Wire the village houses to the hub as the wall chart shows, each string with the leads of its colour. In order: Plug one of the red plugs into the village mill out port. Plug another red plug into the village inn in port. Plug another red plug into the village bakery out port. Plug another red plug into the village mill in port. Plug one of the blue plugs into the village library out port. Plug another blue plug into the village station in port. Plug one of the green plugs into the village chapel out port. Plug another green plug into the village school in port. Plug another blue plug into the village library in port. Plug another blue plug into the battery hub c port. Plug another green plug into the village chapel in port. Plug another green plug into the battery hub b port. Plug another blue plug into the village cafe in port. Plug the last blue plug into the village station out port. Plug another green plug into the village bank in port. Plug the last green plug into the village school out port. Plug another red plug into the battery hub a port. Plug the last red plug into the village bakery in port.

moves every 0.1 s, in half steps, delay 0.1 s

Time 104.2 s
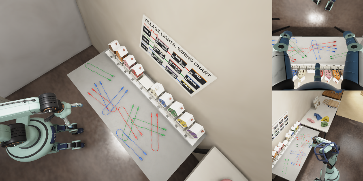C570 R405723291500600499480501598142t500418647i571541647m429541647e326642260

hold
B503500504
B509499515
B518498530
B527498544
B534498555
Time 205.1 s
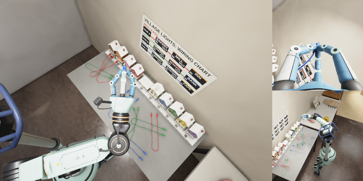C570 R496617308508477597589457483004t500488645i503502642m489507645e407642223

R565514448500522502500
R565514446500522504500
R565514448500520504500
R565514448501518504500
R567514448502518502500t499518489i498498499m519478481
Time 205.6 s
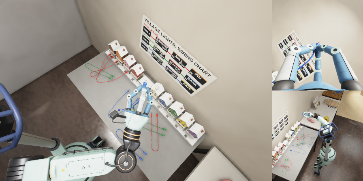C570 R514621293527477594585460466004t500488644i503502642m489507645e410642225

R567514448502518502500t499516490i500499500m517479484
R565514448500518502500t499515492i501500501m515481487
R565514448500516502500t499516491m516481486
R567514448502516502500
R567516448502514502500
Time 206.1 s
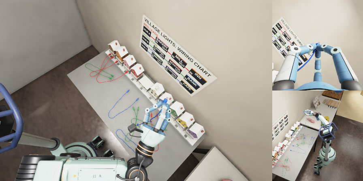C570 R532624278541478588580462453004t500487645i504502643m489507645e419643226

R565514446500514502500
R567514446500514500500
R565514448500514500500t499518489i499499499m517480484
R565514448500512498500t499517490i500499500m516481486
R565512448500512498500t499517490
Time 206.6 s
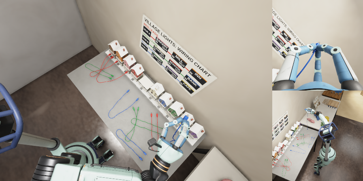C570 R551629264552478582573462444004t500487645i504503643m489507645e431644224

R567514448500510498500t499517490
R567514446500510496500
R567514446499510496500t499518489m517480484
R565514446499510496500t499517490i500500499m516481486
R563516447499508494500t499517490i500500499
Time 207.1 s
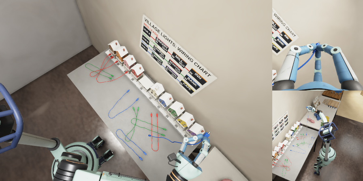C570 R569633249559477578567460438004t500487645i504502643m489507645e447649219

R555520450499508496500t499519489i498499499m518480483
R544524455498508498500t499518489i499499500m517480484
R524516473t499517490i500500501m516481486
R507506491t499516490
Rt499517490
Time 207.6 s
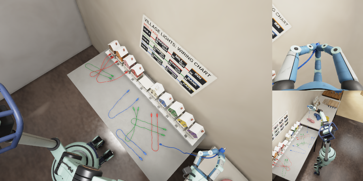C570 R582638237563477574562457434004t500488644i504503643m489508645e458656213

hold
hold
hold
R498524488500504504500
R493552475499506508500
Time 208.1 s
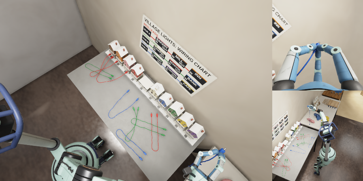C570 R582638237563477574562457434005t500488644i505503643m489508645e458656213

R477570471495506511500
R463578475491504511500t499518488i497498498m518479483
R452584480487502508500t499520487i495497497m520478481
R448588483485500506500t499522485i492496495m522477478
R448588483483498504500t499521486
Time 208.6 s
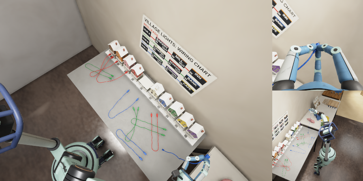C570 R575657230568486572562458434004t500488644i504503643m489508645e451651214

R448592481481498504500t499520487i493496496m522477479
R448590481483498504500t499520487
R448590483486498502500
R453590488488496502500
R460590495489496507500
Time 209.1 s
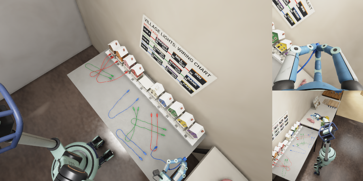C570 R560681225568498573563451440004t500488644i504502643m489508645e445649214

R475590507493496507500
R487590521495496507500
R502590534497494508500t499518489i497499498m519478482
R510588546497492508500t499516490i500500499m516479484
R518588553497492508500t499515492i501500500m514481487
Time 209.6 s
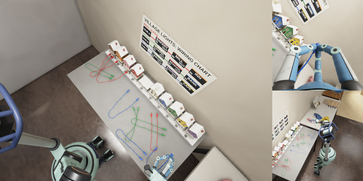C570 R554706229565506576568451445004t500488644i504502643m489508645e449651212

R522586553497494506500t499517490i499500500m517480484
R521588555497496506500t499517490
R521588555495498505500t499519488i496498498m519479482
R521586555495500507500t499521486i494497496m521478479
R521586557495502507500t499522485i493496495m522477478
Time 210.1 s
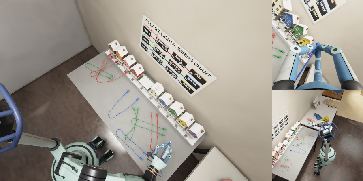C570 R559730244560511579573454450004t500488644i504503643m490508645e464659214

R519588557493504507500t499521487i493496496m522477479
R519588555491506507500t499520487
R521586555489506507500
R521584557489506507500
R519586557489508509500
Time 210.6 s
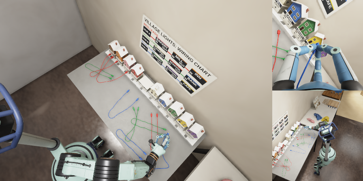C570 R565754259562520576575455451004t500488644i504502643m490508645e476670220

R519586557489510509500
R519586557487512510500
R519586557487512510500t499520487i494497496m521477479
R521584557487512510500
R521582555487514510500
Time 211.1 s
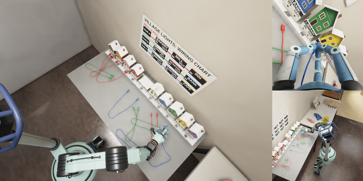C570 R570779275566534567574456450004t500488644i504502643m490508645e485682232

R523572555489512509500
R526562552491510507500t499520487i495497497
R527544542496508503500
R524530533
R519516523498502498500
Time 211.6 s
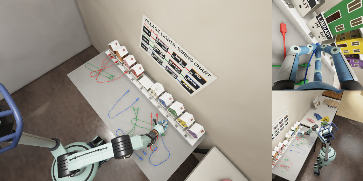C570 R577797289569544558572456447004t500488644i504502643m490508645e490694244

R515506512t499518489i498499499m518477482
R507500505500500498500t499515492i501501501m514481487
R504500502t499515492
Rt499516491i501500500m516481486
Rt499517491
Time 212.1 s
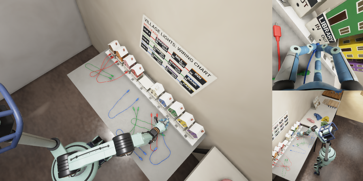C570 R580800292570543557572455447005t500488644i504503643m489508645e491698246

R500498500
hold
hold
hold
R503498504493502507500
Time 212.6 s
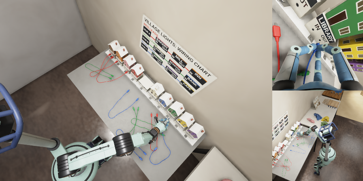C570 R580800292570543557572455447005t500488645i505503643m490508645e491698246

R507498509488502515500
R507498509491502511500t499517489i498500500m516480485
R505500507t499517490i499500500m515480486
R507500505t499517490
R507500505t499516490
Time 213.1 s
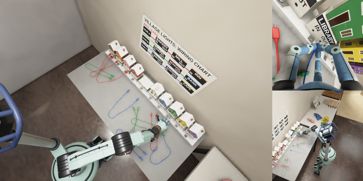C570 R582799294567551553574457448005t500488644i505503643m490508645e490696247

R507502507
R507502507
hold
R503500504t499518489i498499499m518479484
Rt499520487i495497497m520478481
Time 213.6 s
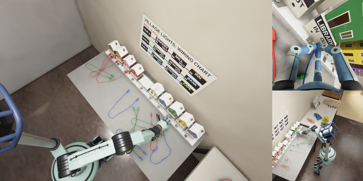C570 R583800295567551553574457448005t500488644i504503643m490508645e490697247

Rt499522485i492496495m522477478
Rt499521486i493496495m521477479
Rt499520487m521477480
R504502502t499520487
R505502505
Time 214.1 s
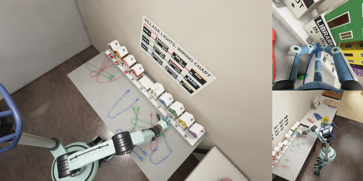C570 R583800295567551553574456448004t500488644i504503642m490508645e490697248

R509504509
R513504512
R514504514t499520488i494497497
R514502514
hold
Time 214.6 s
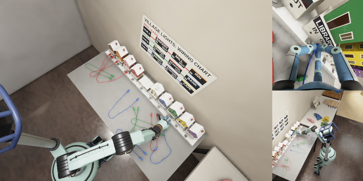C570 R585800296568551553574457448004t500488644i504503642m490508645e490699248

R509502509t500517490i484490486m523485483
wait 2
Ri485491487
Rt500513493i489493491m518488488
R507504507t500505498i496498498m507496497
R505504505t500499500i501501500m499500500
R503504504t500497500i503502500m497501500
R502502502t500495500i505503501m496502500
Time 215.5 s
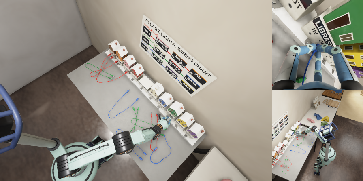C570 R585800296567551553574457448005t500487644i503503642m489509645e490699248

R496496498t500489501i515508503m491503500
R493486493t500490502i515508504m489503501
R489474489i512506504m493502502
R484468484t500498501m497501501
R474470469i503501502
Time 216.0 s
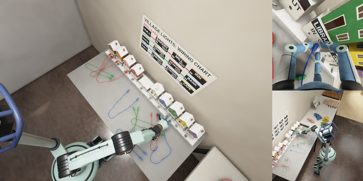C570 R584797295568551553574456448031t500476646i518511645m479513646e489696247

R466474451500500502500
R458476432498500504500i501501500
R452480419498500504500
R446488415498498504500
R446494413498498504500i501500500
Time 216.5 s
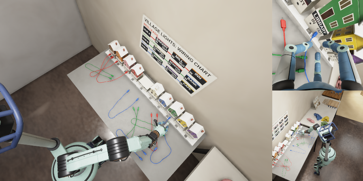C570 R574790281567553553574457449033t500475646i521512647m478513646e484683240

R448500413498500504500
R447504411498500504500
R446508413498500504500
R446508413498500504500
R446506413498500504500
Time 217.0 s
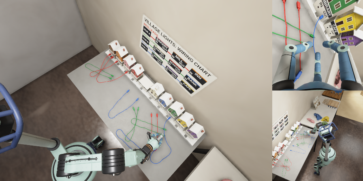C570 R559790257565555552576458450034t500475646i522512646m478513646e481675228

R447502411498498504500
R448502413495498505500
R452504417
R464510435498500504500
R479518455
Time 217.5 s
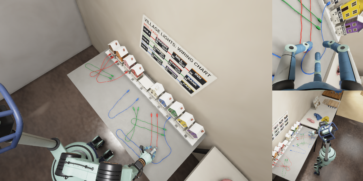C570 R545790233563559551577459451034t500475646i522512646m478513646e478671214

R494520481
R502516496
R506512503
R504508502
R502506502
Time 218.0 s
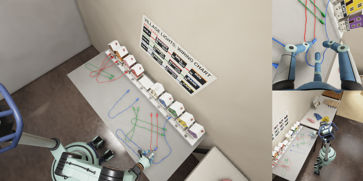C570 R543795228562560550578460452034t500475646i522512646m478513646e480674210

hold
hold
hold
hold
R517502508493496493500t500501499i498499499m502499499
R536504517486490486500t500505499i493496498m506496498
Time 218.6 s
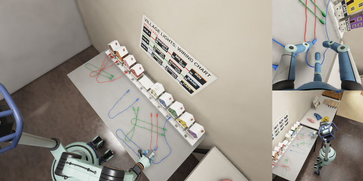C570 R543795228563560550578459452034t500475646i522512646m478513646e480674210

R544504520484488486500t500501500i498499500m501499500
R542506517485490490500t500503500i496498499m504497499
R531524514t500498501i502501501m498501501
R519544512498498498500t500499501i502501501m499501501
R511554507
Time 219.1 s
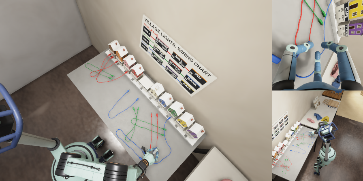C570 R553800233564560549577448463027t500478646i518510646m482510645e484679213

R505552505i500501500
R502538502t500504498i495497498m504498498
R502522502t500504500i497498500m503498500
R502512500t500503499i497498499m503498499
R500506500t500503499i495497498m505497498
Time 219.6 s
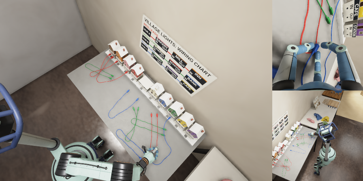C570 R554810234564559549577447464022t500482645i516509646m483510646e491688213

Rt500505498i490495496m510494496
R500504500i491495496
Rt500504499
Ri499499499m502496498
Rt500504499i499499500m503495498
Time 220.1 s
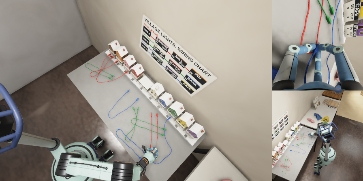C570 R554810234564559549577447464009t500485644i508505642m489508644e491689214

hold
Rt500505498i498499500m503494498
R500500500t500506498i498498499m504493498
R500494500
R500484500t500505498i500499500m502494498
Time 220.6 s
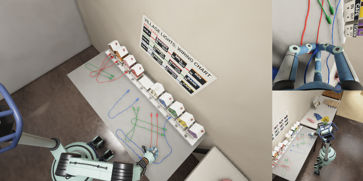C570 R554810234564559549577447464009t500485645i508505643m489508644e491689214

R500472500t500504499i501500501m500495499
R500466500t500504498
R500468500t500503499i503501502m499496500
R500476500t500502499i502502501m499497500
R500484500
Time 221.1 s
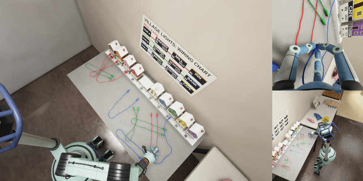C570 R554803234564559549577447463012t500485645i510505644m486507645e487683214

Rt500503499i499500500m502497499
R500498500
hold
hold
R513492506t500504498i498499499m505496497
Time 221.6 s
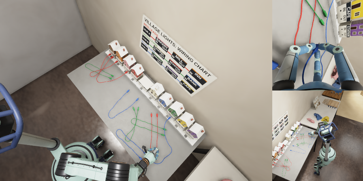C570 R554801234564559549577447464012t500485646i509506644m486507646e486682214

R531482512504502499500t500507497i495497497m509494495
R552472521508502499500t500509496i493496496m511493494
R567466526510502497500
R579464530510504497500t500510495i494497497m510491494
R585468533512504498500t500512494i492495495m512489492
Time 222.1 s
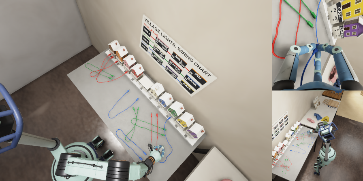C570 R567795239565555551575449459007t500486645i506504643m488508645e486682216

R586474535512502498500t500514492i490494493m515487490
R586484535512502498500t500516491i488493491m517486488
R587500533512504498500t500518490i486492490m519485486
R585516533513504496500t500520488i484491488m521483484
R579530532511504495500
